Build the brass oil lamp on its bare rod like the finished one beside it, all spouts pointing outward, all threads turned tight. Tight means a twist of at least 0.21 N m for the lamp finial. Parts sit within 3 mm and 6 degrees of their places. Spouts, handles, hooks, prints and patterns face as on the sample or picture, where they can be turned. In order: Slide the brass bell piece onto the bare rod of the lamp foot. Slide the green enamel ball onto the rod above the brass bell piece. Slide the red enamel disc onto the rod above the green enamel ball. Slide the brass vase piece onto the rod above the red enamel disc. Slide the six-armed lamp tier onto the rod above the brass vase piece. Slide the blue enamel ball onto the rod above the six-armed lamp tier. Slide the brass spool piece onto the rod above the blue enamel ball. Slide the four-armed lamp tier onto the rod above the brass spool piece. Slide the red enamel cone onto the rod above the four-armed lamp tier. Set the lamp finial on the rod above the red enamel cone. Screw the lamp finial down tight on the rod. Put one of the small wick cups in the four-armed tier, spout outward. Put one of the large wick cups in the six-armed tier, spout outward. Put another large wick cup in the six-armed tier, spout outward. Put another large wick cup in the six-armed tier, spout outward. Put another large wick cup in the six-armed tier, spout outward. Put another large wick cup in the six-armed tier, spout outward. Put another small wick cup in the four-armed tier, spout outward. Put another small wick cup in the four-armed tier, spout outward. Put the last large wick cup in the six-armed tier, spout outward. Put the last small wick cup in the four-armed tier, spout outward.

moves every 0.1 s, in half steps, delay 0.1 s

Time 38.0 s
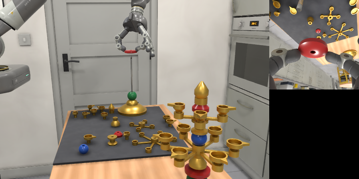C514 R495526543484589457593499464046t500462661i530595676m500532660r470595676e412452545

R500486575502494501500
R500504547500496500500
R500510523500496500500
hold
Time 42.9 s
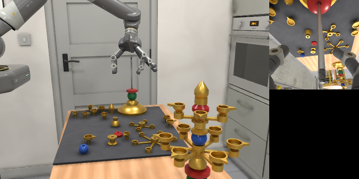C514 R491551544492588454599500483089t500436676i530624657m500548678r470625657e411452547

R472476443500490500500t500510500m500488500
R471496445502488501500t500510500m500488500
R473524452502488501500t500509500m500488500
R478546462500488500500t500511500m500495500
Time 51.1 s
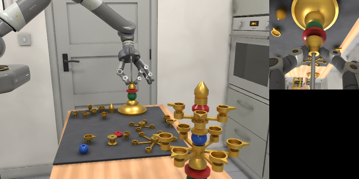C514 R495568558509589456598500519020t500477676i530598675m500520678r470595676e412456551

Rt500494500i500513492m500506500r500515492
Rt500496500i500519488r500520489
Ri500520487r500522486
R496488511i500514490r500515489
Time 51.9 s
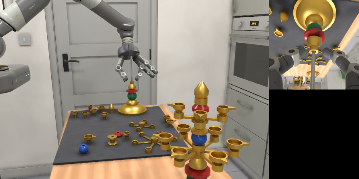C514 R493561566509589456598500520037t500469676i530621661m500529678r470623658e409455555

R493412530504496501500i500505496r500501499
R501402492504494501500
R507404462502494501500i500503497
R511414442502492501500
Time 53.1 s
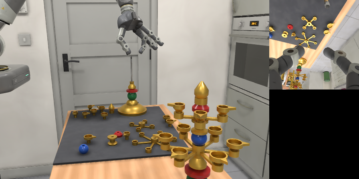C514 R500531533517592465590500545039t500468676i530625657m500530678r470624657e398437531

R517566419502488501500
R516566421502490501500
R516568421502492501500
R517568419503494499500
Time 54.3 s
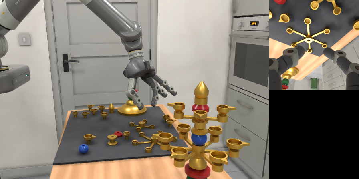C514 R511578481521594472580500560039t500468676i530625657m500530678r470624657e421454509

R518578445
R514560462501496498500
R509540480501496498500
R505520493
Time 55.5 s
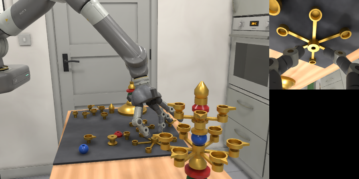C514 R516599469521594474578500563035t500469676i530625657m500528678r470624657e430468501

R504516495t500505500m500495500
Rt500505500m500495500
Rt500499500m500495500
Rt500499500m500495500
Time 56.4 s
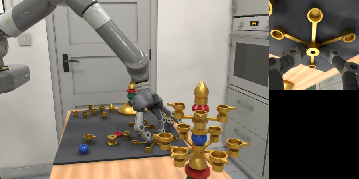C514 R517601469522594474578500563024t500473676i530624658m500520678r470624658e430468501

R488440521500494500500t500520493i500493506m500471487r500493506e470454500
R483420530500490500500i500492506m500479491r500492506
R483410536500488500500t500511496i500492506m500487495r500492506
R484408543500488500500t500496504i500508494m500510507r500508493
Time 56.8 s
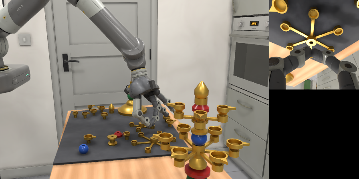C514 R514587473523594475574500567000t500484672i530615664m500502671r470616664e425460502

R487408548499488502500t500498504m500507507
R488410551499488502500t500499503m500505505
R486412555501488503500t500503501m500499502
R488412557502486501500t500505500r500501499
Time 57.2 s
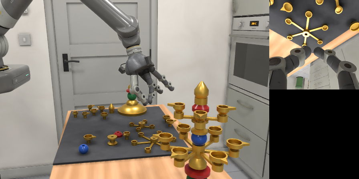C514 R510564486526594477566500575003t500483676i530623659m500509678r470624657e411444506

R489414560500486500500t500506500m500498500
R488416562499486502500t500505500
R487420565501486503500t500505500
R485422565502484501500t500507497i500500499m500488495r500497503
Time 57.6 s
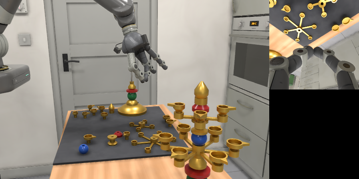C514 R507546500528594480558500582000t500488676i530623659m500508679r470624657e400436509

R481426570500484500500t500503498i500494505m500494497r500493506
R477432575499484502500m500495498r500493506
R474442582499482502500m500495498r500493506
R473454586500482500500r500494504
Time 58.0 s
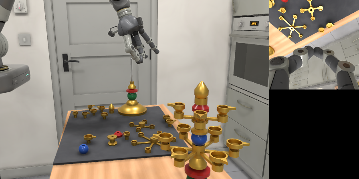C514 R503531516530594484546500589000t500488676i530615665m500507678r470618663e390431513

R473464590500484500500r500497502
R478474596502484501500m500496498
R483482600502486501500t500502499r500497502
R483488600499486502500
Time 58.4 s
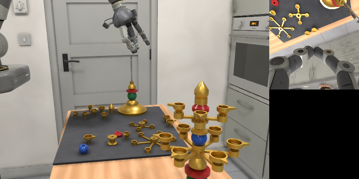C514 R497524537532594488535500594000t500488676i530615666m500507678r470614666e385429517

R483498598499486502500
R487510589500486500500
R491520559502488501500
R496524528502490501500
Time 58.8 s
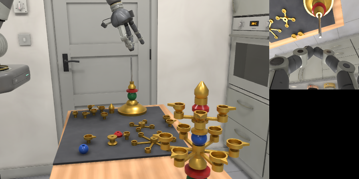C514 R495525555533594491526501597000t500487676i530615666m500507678r470611667e387429521

R499518508
hold
hold
hold
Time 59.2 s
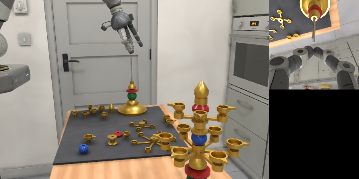C514 R494528558533594492523500597000t500487676i530615666m500507678r470611668e388430522

Rt500502499m500497498
hold
R503494492500502500500t500500499i500504497m500499499r500501499
R506484479500506500500t500491500i500505496m500509500r500506496
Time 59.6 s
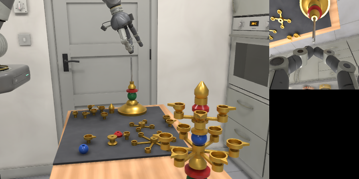C514 R495528557533594492524500597000t500487676i530615665m500508678r470611668e388430522

R515490454500510500500t500482500i500509492m500520501r500512491
R522510427500512500500t500481500i500508493m500522500r500512491
R529532410500514500500t500486500i500505496m500516500
R527548408500518500500t500493500i500505496
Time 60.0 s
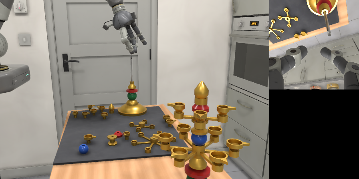C514 R499530542532594489532500595036t500470676i530622660m500528678r470624658e389431519

R523558413501518498500m500503500r500501499
R518566415499520497500
R514570420498522499500i500502498m500499500
R514574422500522500500t500501500r500502498
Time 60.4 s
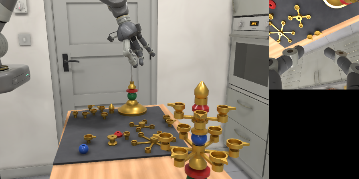C514 R503544523530594484547500588041t500467676i530623659m500531678r470623658e396434516

R512576426500522500500
R510578425500524500500
R510578425500522500500
R513576424499520497500
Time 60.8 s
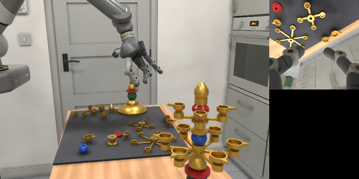C514 R506561506526594479562500579039t500468676i530623659m500530678r470623659e406440513

R514572422499518497500
R515568418500516500500
R516564414500514500500
R518564415501512498500
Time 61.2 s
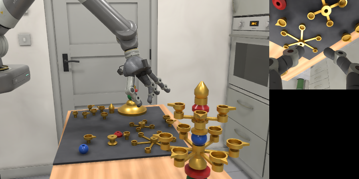C514 R509577488523594476572500570039t500468676i530623659m500530678r470623659e416449508

R521566420499510497500
R521568425498510499500
R521560442500508500500
R515546465
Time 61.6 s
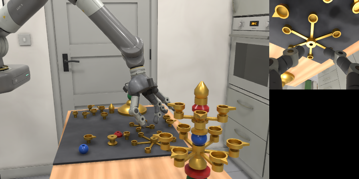C514 R513590473521594474576501565039t500468676i530623659m500530678r470623659e424458503

R506528483499502497500
R502510494
hold
R500500500500500500500
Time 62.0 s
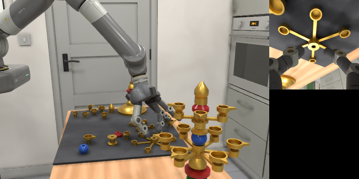C514 R515595470522594473577500563039t500468676i530623659m500530678r470623659e428464501

hold
R501508498
R506520496
R507530492t500505500i500502498m500495500r500502498
R508530490
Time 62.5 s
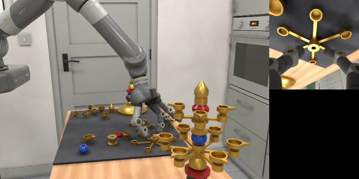C514 R515597469522594474577500563039t500468676i530623659m500530678r470623659e429465500

R505522493m500495500
Rt500505500m500495500
R500502500
Rt500499500m500495500
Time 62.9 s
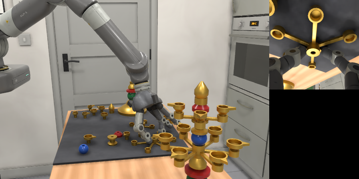C514 R516602468522594474577500563029t500473676i530622659m500525678r470622659e431469499

Rt500499500m500495500
Rm500495500
Rm500495500
Rm500495500
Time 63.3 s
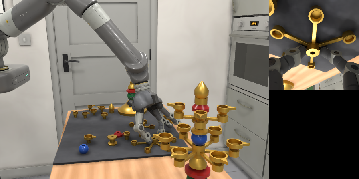C514 R517602468522594474577500564027t500472676i530622659m500522678r470622659e431469499

Rm500494500
R497502501m500494500
R497498501m500498499
R497492503t500509497i500501499m500488495r500501499
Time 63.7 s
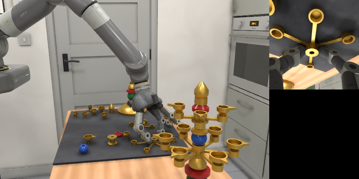C514 R516602468522594474577500564025t500470676i530622659m500519679r470622659e430469499

R496484505t500517495i500497502m500478490r500497502
R495478507t500521492i500493505m500471486r500494505
R495478507i500492506r500493506e489486496
R494488504t500512495i500495503m500482491r500495504
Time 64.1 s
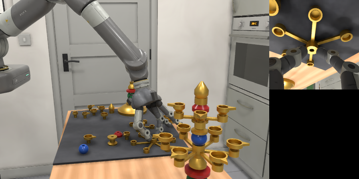C514 R516598469522594473577500563000t500482673i530613667m500501671r470615665e429466500

Rt500511497i500499501m500487495r500496503
Rt500512496i500501499m500487494r500496503
Rt500498503i500518486m500507506r500513489
Rt500499503m500506506
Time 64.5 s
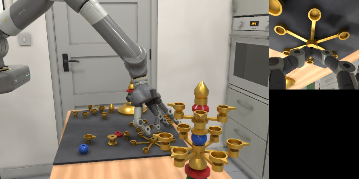C514 R515597470522594473577500563000t500483673i530609670m500501672r470611669e428465499

Rt500500502
Rt500503501
Rt500496500m500513500
R499500497500502500500t500487500m500521500r500505496
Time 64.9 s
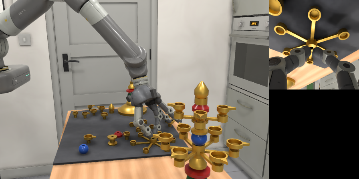C514 R515597469522594473577500563001t500483676i530624658m500507678r470621661e428465499

Rt500485500m500521500
R498498499500502500500r500503497
R498498499500502500500
R498498499500502500500
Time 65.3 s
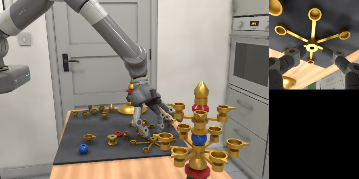C514 R515597469521594473578500562037t500469676i530624657m500529678r470624657e428465500

R498498499500504500500
hold
hold
R499500497500502500500
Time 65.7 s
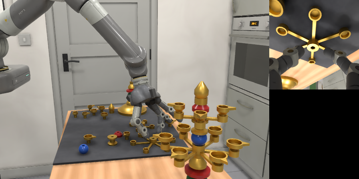C514 R515597469521594473579500561039t500468676i530624657m500530678r470625657e428465500

hold
R501502498
R501506498
R501512496
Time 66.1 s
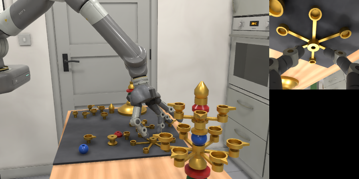C514 R515597469521594473580500560039t500468676i530624657m500530678r470625657e428466500

R502516494
R504516495
R503514497
R501512496
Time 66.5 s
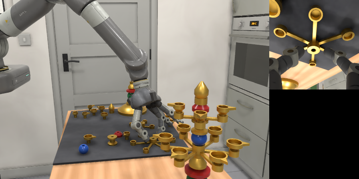C514 R515600468520594473580500560039t500468676i530624657m500530678r470625657e430468499

R501508496
hold
hold
R499500502
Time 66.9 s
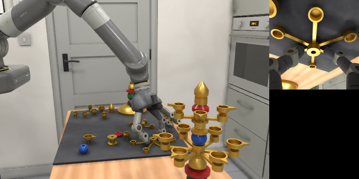C514 R516602467521594473580500560039t500468676i530624657m500530678r470625657e430469499

hold
Rt500505500m500495500
hold
R497500501t500505500m500495500
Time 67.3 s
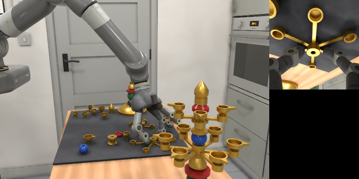C514 R515602467521594473580500560033t500471676i530624657m500527678r470625657e430469499

Rt500505500m500495500
Rt500505500m500495500
Rt500505500m500495500
Rt500499500m500495500
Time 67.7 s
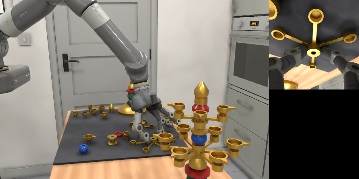C514 R515602467521594473580500560025t500474676i530624657m500522678r470625657e430469499

R502502501t500502499m500497499
Rt500507498i500498502m500491497r500496504
Rt500512496i500494505m500486494r500493506
Rt500514496i500491508m500484494r500493506
R500500500i500492507m500484494r500492506
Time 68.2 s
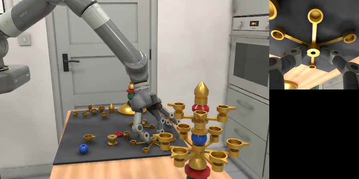C514 R515602468521594473580500560023t500475676i530620661m500520677r470620661e430469499

R500498500t500513496i500492506r500492506
R499494502i500493505r500492506
R499486504i500495503r500492505
R496478505r500492505
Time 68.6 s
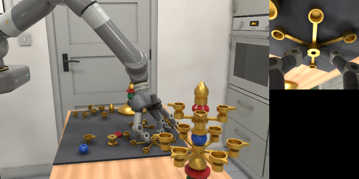C514 R515601468521594473580500560022t500476676i530608670m500521678r470611668e430468499

R493474506i500502499r500493504
R493476506r500492504
R499486504
R499494502r500494503
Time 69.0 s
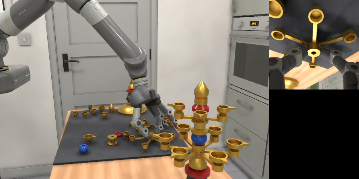C514 R514597469521594473580500560022t500476676i530606672m500521678r470601673e428465500

Ri500501499r500494502
R500496500
hold
R500496500
